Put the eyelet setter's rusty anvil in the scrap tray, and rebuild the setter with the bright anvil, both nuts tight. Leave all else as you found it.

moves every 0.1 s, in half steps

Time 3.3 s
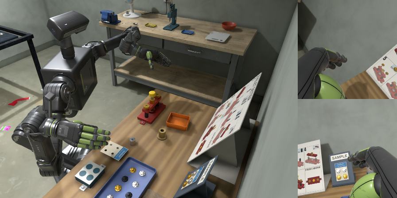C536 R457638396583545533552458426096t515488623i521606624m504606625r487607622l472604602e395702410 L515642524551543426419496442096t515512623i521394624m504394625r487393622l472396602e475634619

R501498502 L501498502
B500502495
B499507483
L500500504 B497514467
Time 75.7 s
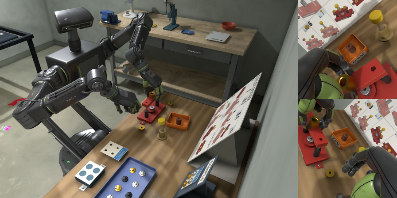C536 R477652442497598518599500515040t515519624i523574625m507575625r490540566l478539559e387637418 L502664481500600501414500551026t515474625i524433625m506433626r490457556l478458551e492599569

hold
L498498503501500498500
L499502502502502497500
L499506502
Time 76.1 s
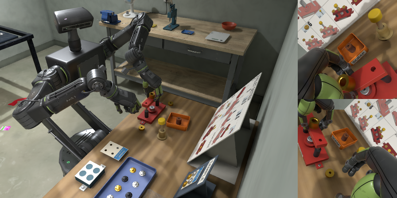C536 R477652442497598518599500515040t515519624i523574625m507575625r490540566l478539559e387637418 L502665481501600502415500552026t515474625i524433625m506433626r490457556l478458551e492599569

L499506502
L499502502
hold
hold
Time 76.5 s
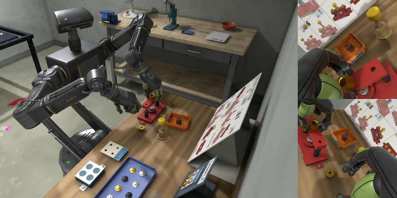C536 R477652442497598518599500515040t515519624i523574625m507575625r490540566l478539559e387637418 L502666481501600502415500552026t515474625i524433625m506433626r490457556l478458551e492599568

L499508504
L499520504
R500498503 L500526503
L499522502
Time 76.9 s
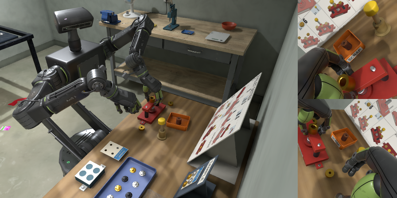C536 R477652442497598518599500515040t515519624i523574625m507575625r490540566l478539559e387637418 L502671481501600502415500552026t515474625i524433625m506433626r490457556l478458551e493601567

L499512502
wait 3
Lt502477493i499510497m499512495
Lt501492498i500504499m500504498
L499496504t500501500i500499500m500499500
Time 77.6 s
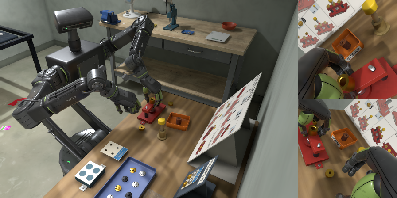C536 R477652442497598518599500515040t515519624i523574625m507575625r490540566l478539559e387637418 L502672481501600502415500552027t515475625i525433625m506433626r490457556l478458551e494602567

L499490504t500503500i500497500m500497500
L498472503499506502500t500504500i500495500m500495500e494488511
R504498505498500499500 L499452504499512502500i500497500m500498500r500501502l500501501
R521502519491500498500 L509438512499520502500t500505500i499495500m500496500r500502504l501502502
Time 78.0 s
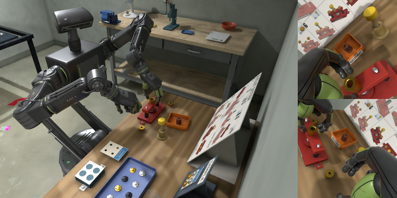C536 R478652443498599517599499515040t515519624i523574625m507575625r490540566l478539559e387637418 L502665481501600501418500557036t515479625i525428625m506428626r490458557l478459551e493600570

R542510534484500498500 L523438520499526502500t500503500i499498501r500501503l500501502
R559522545477500497500 L548458536499528502500t500501500r500501506l501501505
R562538547475500496500 L567484551499528502500r500501505l500500504
R543566533 L578498560499528502500r500501505l500500502e531536574
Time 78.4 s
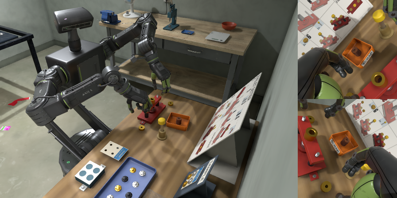C536 R490659451500600501599500515040t515519624i523574625m507575625r490540566l478539559e398636421 L514658490500600500432500573040t515481625i524426626m506425626r490459563l478460556e498603583

R516586515496500499500 L575502557500526500500r500500502l500500502e525536567
R499580502498500499500 L562516547500522500500r500500502e523540553
R497562500 L546536535500518500500
R497532500 L527560521l500500501
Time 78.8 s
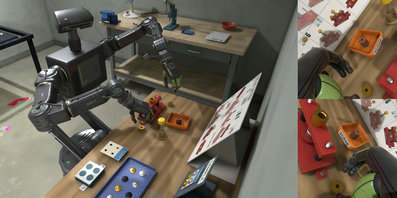C536 R491676452500600500599500515040t515519624i523574625m507575625r490540566l478539559e398642420 L527664498500600500444500583040t515481625i524426626m506425626r490460566l478460558e503612595

L508578509
R499498502 L500572503
R499498502 L499552502e506514495
L497526500l501501501
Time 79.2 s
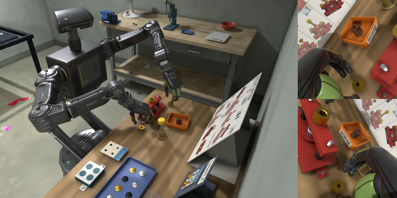C536 R491676452500600500599500515040t515519624i523574625m507575625r490540566l478539559e398643420 L527677499500600500444500583040t515481625i524426626m506425626r490460566l478460558e506617595

L497506500
hold
hold
R498514499i500502500 L501514498t500498500i500501500m500502500
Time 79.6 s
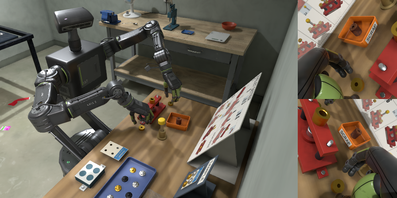C536 R491676452500600500599500515040t515519624i523574625m507575625r490540566l478539559e398643420 L527678499500600500444500583040t515481625i524426626m506425626r490460566l479461559e506617595

R497530498t500505499i500499500m500497499r500500499 L504530495
R497534498t500501500m500498500r499500500 L504534495
R498526499t500505500m500498500r500500499l501500499 L501526498t500494500i500508500m500506500
R499514502t500502501i500497501m500497501r500500501l501500500 L499514502t500488500i500507500m500511500
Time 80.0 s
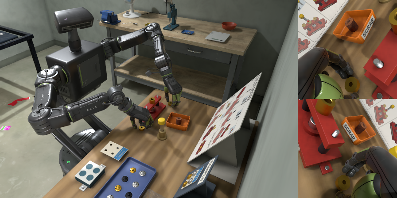C536 R491683451500600500599500515034t515523624i523573625m507572625r490540566l479539559e397646419 L528685498500600500444500583030t515476625i524431626m506431626r490460566l479461559e507620594

R498506503t500510501i500490501m500489501 L499506502t500493500i500507500m500506500
R499502502i500489500m500490500 L499502502t500501499i500506499m500506499
Rt500504499i500499499m500498499r500500499 Lt501493498m500504498r500500499
Rt501509496i500500498m499498497r500500497l500500498 Lt502484495i499508497m500506497r500500497l500500497
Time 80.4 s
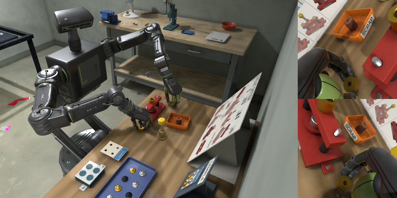C536 R491684451500600500599500515025t515527625i524567625m507567626r490540566l479539559e397647419 L528686498500600500444500583023t515474624i524436626m506436625r490460566l479461559e507621594

Rt501514495i499498498m499496497 Lt502477493i498509497m500507496l501500497
Rt501512496i499496499m500494497r500500497l501500497 Lm500507497r500500497
Rt500513497i499493499m500491497r500500497 Lr500500497l501499498
R499492502t500512497r500500497l501501497 L499494502t502480494i499510497l500500498
